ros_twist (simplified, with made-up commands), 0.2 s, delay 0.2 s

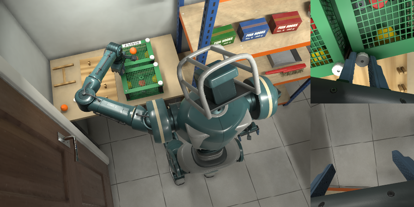R 56 -376 435, -29 -25 -92, -7 97 -24, 110. L 472 333 916, 0 0 -100, -88 48 0, 24. Base. Camera -309 253 2205, 39 -4 -92, -22 -97 -5

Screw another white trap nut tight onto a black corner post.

right_twist: {linear: {x: 0.000, y: 0.000, z: 0.000}, angular: {x: 0.00, y: 0.00, z: 0.00}}
right_gripper: {position: 0.110}
left_twist: {linear: {x: -0.002, y: 0.003, z: 0.004}, angular: {x: 0.00, y: 0.00, z: -2.22}}
left_gripper: {position: 0.021}
cmd_vel: {linear: {x: 0.000, y: 0.000}, angular: {z: 0.00}}
